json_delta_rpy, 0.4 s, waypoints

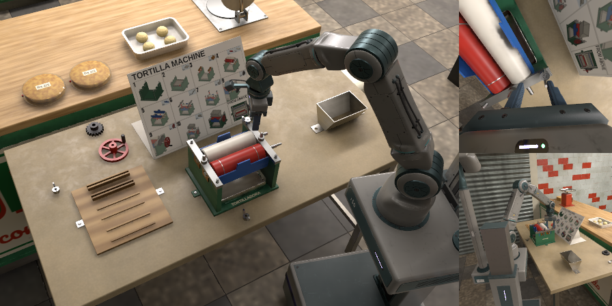R 419 -356 994, 1 0 -100, -11 -99 0, 48. Base. Camera 758 671 2103, -16 -63 -76, -98 20 4

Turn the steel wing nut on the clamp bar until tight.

{"arm": {"position": {"x": 9.7, "y": -12.0, "z": -2.8}, "rotation": {"roll": 0.1, "pitch": 0.1, "yaw": -0.1}, "grip": 0.43}}
